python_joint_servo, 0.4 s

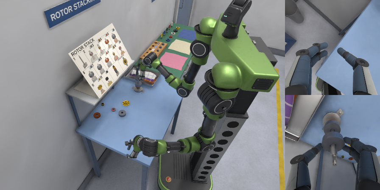R joints 28 1 121 -8 -80 -140, 490 -412 143, 29 17 -94, -47 88 1, 48, tips 0 -32 144, 12 35 146, -12 33 146. L joints 23 -13 125 50 -90 82, 464 262 107, 47 0 -88, 23 -97 12, 24, tips 0 21 146, 12 -20 147, -12 -20 146. Torso joints 638. Base. Camera 351 830 1153, 6 -71 -70, -99 -10 2
right.servo_j([0.489, 0.011, 2.120, -0.146, -1.390, -2.450])
right.gripper.move(0.048)
right.move_thumb(0.000, -0.032, 0.144)
right.move_index(0.012, 0.035, 0.146)
right.move_middle(-0.012, 0.033, 0.146)
left.servo_j([0.394, -0.231, 2.176, 0.873, -1.574, 1.439])
left.gripper.move(0.024)
left.move_thumb(0.000, 0.021, 0.146)
left.move_index(0.012, -0.020, 0.147)
left.move_middle(-0.012, -0.020, 0.146)
torso.move(0.638)
base.move(0.000, 0.000, 0.000)

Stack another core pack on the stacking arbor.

right.servo_j([0.487, -0.003, 2.100, -0.149, -1.355, -2.444])
right.gripper.move(0.033)
right.move_thumb(0.000, -0.007, 0.137)
right.move_index(0.012, 0.011, 0.140)
right.move_middle(-0.012, 0.013, 0.141)
left.move_middle(-0.012, -0.019, 0.146)
